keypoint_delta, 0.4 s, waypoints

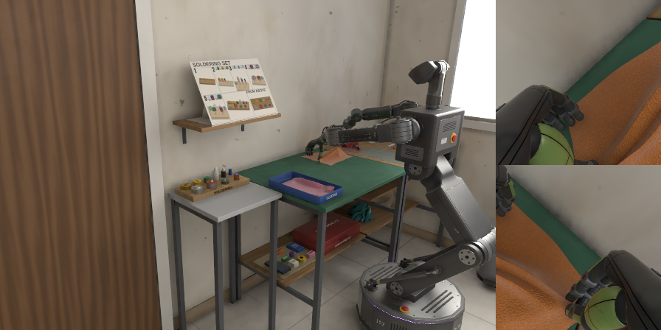R 564 646 2399, 1 100 0, -75 1 66, 0, tips 15 37 125, 22 51 126, 4 51 127, -13 47 122, -28 49 110. L 407 689 2298, -11 98 14, 55 18 -81, 53, tips 15 -11 125, 21 -79 126, 4 -79 125, -13 -79 122, -27 -82 110. Base. Camera 711, 0 31 95, 100 0 0

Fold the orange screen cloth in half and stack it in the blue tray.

R497485500t502521492i498489495m501492496r500500500l500501500 L500503500495500505502501495t500494499i500500500m500500500r500500500l500500500 B500500500
